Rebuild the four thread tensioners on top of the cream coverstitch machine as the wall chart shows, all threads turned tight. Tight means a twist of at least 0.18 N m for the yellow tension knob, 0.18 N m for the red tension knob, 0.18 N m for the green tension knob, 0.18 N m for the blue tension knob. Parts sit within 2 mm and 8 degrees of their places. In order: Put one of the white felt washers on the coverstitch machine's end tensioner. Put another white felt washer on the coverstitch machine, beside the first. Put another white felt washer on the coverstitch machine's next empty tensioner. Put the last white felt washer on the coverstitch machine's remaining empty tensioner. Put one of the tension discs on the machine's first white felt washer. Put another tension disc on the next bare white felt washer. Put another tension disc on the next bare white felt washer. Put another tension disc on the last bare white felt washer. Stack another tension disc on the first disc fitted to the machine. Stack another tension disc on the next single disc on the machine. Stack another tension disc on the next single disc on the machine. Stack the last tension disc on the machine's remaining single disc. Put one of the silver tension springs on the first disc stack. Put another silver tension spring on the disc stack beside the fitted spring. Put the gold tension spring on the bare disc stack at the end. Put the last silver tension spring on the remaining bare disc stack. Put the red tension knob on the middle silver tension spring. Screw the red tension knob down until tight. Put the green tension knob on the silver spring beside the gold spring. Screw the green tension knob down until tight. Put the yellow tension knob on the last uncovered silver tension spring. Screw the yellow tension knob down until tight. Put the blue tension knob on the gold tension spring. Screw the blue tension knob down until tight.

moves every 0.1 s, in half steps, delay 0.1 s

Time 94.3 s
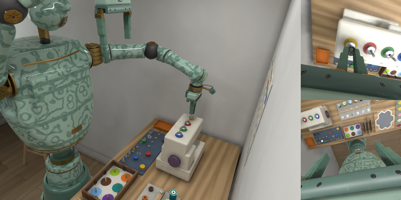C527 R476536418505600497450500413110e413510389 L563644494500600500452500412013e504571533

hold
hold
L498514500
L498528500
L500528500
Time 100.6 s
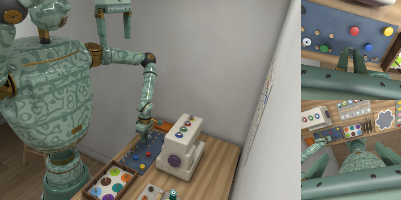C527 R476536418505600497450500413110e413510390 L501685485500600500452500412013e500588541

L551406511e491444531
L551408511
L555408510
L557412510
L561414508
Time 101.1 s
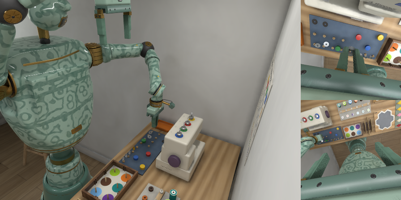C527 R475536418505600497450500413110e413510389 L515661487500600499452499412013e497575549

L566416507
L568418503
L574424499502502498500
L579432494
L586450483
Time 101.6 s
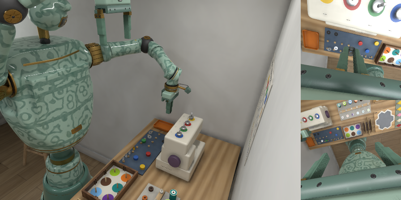C527 R475536418505600497450500413110e413510389 L533640488500600500452500412013e497567549

L591468473
L588496467
L574516467e528508426
L546532479
L521536492
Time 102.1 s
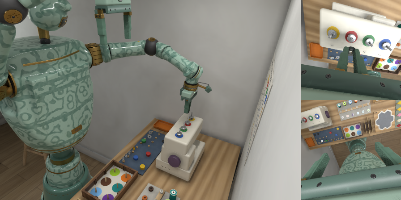C527 R476536417505600497450500413110e413510390 L555638481499600501452500412013e505566530

L504524498
L498510500
hold
hold
L500500500
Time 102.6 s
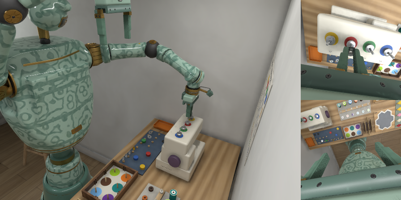C527 R476536418505600497450500413110e413510390 L556641481500600500452500412013e505568529

L502502500
L500504498
L500504500
L498506500
L498508500
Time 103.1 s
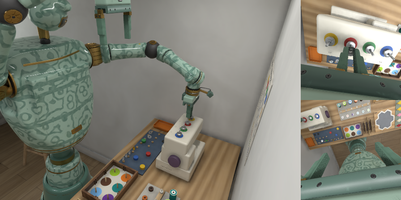C527 R476536417505600497450500413110e413510390 L556642481500600500452501412013e505569529

L498510500
L500508500498500500500
L500504500
hold
hold
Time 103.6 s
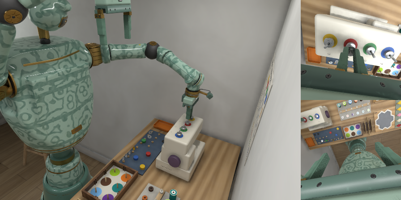C527 R476536418505600497450500413110e413510390 L556644481500600500452500412013e506570529

L498514500
L500528500
L500530500
L500520500
hold
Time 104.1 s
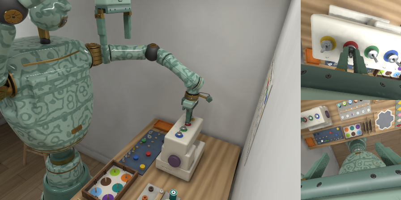C527 R476536418505600497450500413110e413510389 L556649481500600500452500412013e506572528

L498502500500500500510
L498500500500500500509
hold
hold
L500494500
L500466500
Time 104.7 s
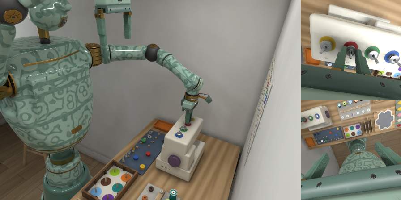C527 R476536418505600497450500413110e413510390 L556650481500600500452500413022e506573528

L496436504502502500500
L477426514504510502500
L455432528506518505500
L433464542507520507500e480472560
L418498552507520507500e471488563
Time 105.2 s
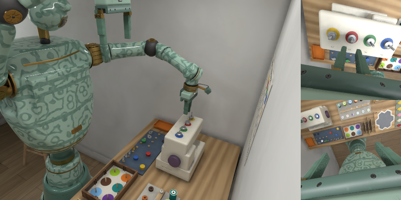C527 R476536417505600497450500413110e413510390 L552636483499600502446501416022e504566534

L416530556507520507500
L424548555507520507500
L432564551507520507500
L439572548507520507500
L443578547507520507500
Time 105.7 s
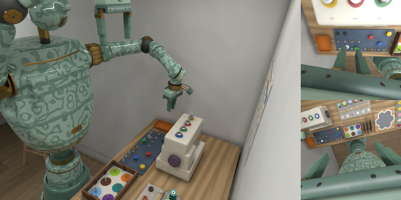C527 R475536418505600497450500413110e413510389 L532643497495600509431503427022e497568550

L449580543507520507500
L453584544508520505500
L458586542508520505500
L462588538506520505500
L462590536505520507500e503524494
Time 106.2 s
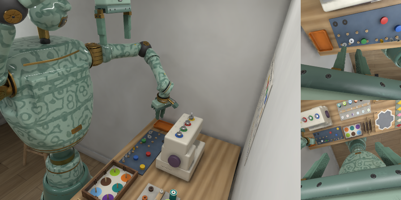C527 R475536418505600497450500413110e413510389 L519665509492598517419504442022e494576555

L466590535508518505500
L471590531508518505500
L473590527506520505500e502550484
L478584522506520505500
L486570515504514502500
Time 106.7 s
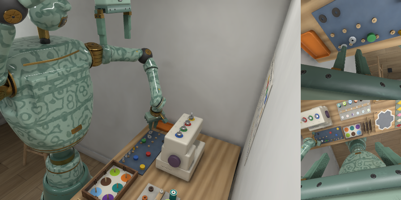C527 R476536417505600497450500413110e413510389 L510690518491596525409502458022e495586551

L493552505
L498528500500502500500
hold
hold
hold
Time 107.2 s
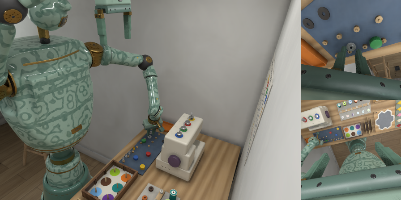C527 R476536418505600497450500413110e413510389 L509701520491596527407501464022e496593547

hold
L497518508500500502500
L495534512498500504500
L495532512
L495522506
hold
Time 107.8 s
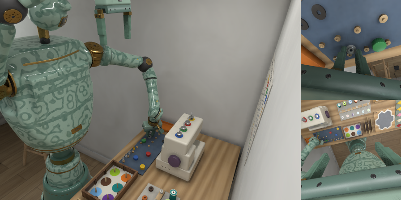C527 R476536418505600497450500413110e413510389 L508706521489596526407499464022e496596546

L500502500
hold
hold
L500500502500500500488
hold
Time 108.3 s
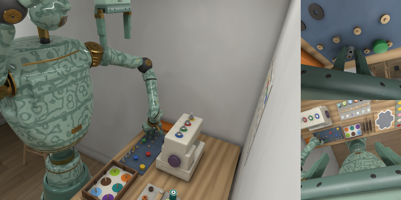C527 R475536418505600497450500413110e413510389 L508708522489596526407499464022e496596545

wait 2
L500500502500500500496
hold
L500496500
L500470496
L503438490500498500500
L506414479498494498500
L512404465494488497500
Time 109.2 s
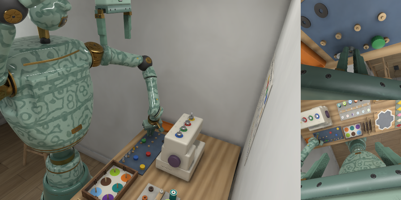C527 R476536418505600497450500413110e413510389 L508702521489596526407500463013e495593548

L514402457492486495500
L517402453492486495500
L517404453494486495500e501460508
L519404450494486497500e504462502
L521406448492486497500e507466495
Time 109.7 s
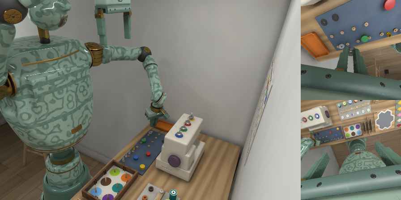C527 R476536418505600497450500413110e413510389 L512676510491598519412501453013e494582554

L526408446492488495500
L532412445492488495500
L534416441492486495500
L538420440492486495500
L544424438492486495500
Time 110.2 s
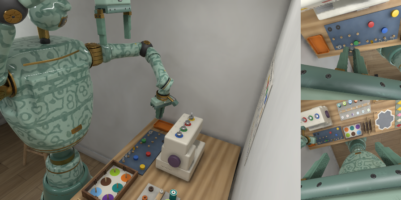C527 R475536418505600497450500413110e413510389 L520653496494599511418501442013e496573551

L551430435492486495500
L557438433493486493500
L567452434493486493500
L575470435493488493500
L574494441492490495500
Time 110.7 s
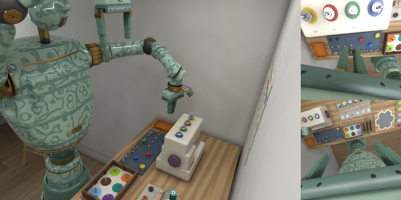C527 R475536418505600497450500413110e413510389 L535636479497600504427501432013e502567538

L567514451494492495500e519508434
L545530470
L521534488498498496500
L504526498
L500510502
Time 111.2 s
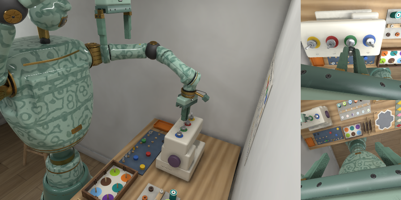C527 R476536417505600497450500413110e413510389 L549639468500600500431500428013e506569524

hold
hold
L500500500
L500502500
L500506500
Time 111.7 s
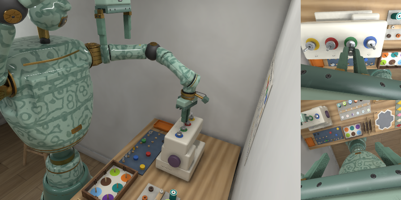C527 R476536417505600497450500413110e413510389 L549641468501600500431500428013e506570524

L500508500
L498510500
L498510500
L498508500
hold
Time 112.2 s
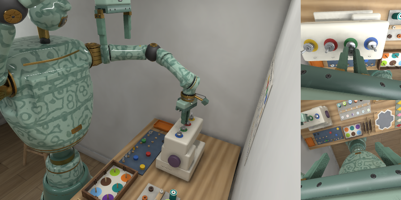C527 R476536418505600497450500413110e413510389 L549644468501600500431500428013e507571524

hold
hold
L500514500
L500528500
L500528500
L500520500
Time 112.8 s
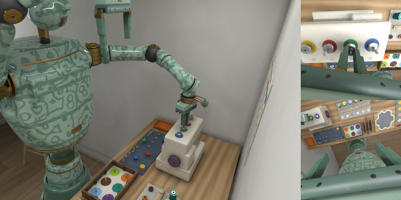C527 R475536418505600497450500413110e413510389 L549647468500600500431500428013e507573523

hold
L498502502500500500510
L498498502500500500509
hold
hold
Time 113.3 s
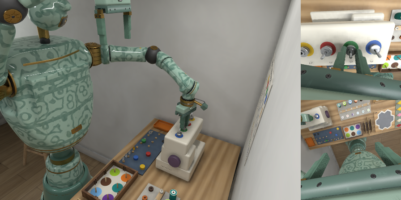C527 R475536418505600497450500413110e413510389 L549650468500600500431500428022e507574523

L500494500
L500466500500502500500
L496436502502506500500
L481426512504516500500
L461436526508528499497
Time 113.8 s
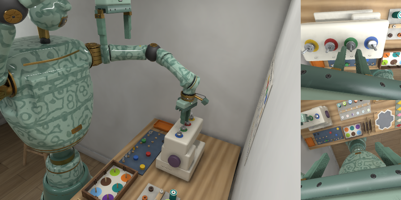C527 R476536418505600497450500413110e413510389 L548641468500600501429501430022e507571524

L443464543510534499500
L430494553510536499500
L428516561510536501500
L431530563510536501500e475506564
L439542564510536501500
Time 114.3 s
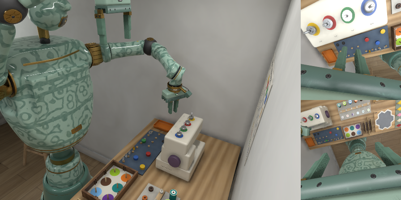C527 R476536418505600497450500413110e413510389 L533636481504600508411507455019e502567539

L445548565510534499500
L451552563510534499500
L455556564510536501500
L460560562510536501500
L462562560510534499500
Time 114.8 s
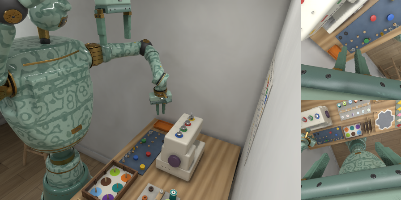C527 R475536418505600497450500413110e413510389 L520650498508599515401510487019e495573553

L466566559508534499500
L470568559508534499500
L476570560508534499500
L478572556510534499500
L482574555510536499500
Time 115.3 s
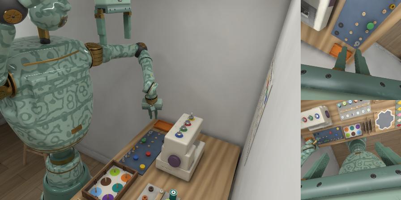C527 R475536418505600497450500413110e413510389 L512668514514597520403510520019e487579563

L485574553508536497500
L486576555508534497500
L487576551508534499500
L490576543508534499500
L493574533508534499500
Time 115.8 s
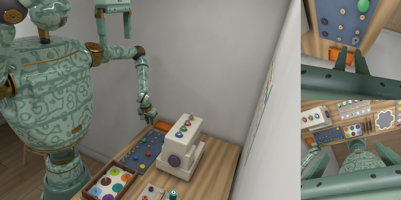C527 R475536418505600497450500413110e413510389 L508690529523595522416508553019e485586564

L494562521506524499500
L497548508502512498500
L498526502
hold
L500498500500500500500
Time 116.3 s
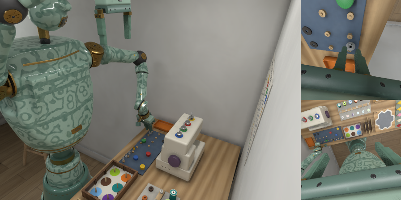C527 R475536418505600497450500413110e413510389 L507701532526594522423506563019e487591561

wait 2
L504518500
L506536503e503526486
L506534505500500498500
L506522505
L504510502
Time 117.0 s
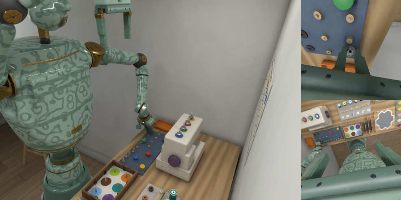C527 R476536418505600497450500413110e413510389 L508707532526594522423507563019e487595559

hold
hold
hold
L500502500498500502490
hold
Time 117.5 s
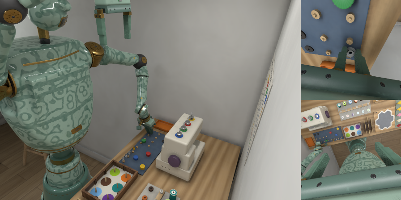C527 R475536418505600497450500413110e413510389 L509708533527594522423507563016e487595558

L500502500500500500500
hold
hold
hold
L498484496
L499452492
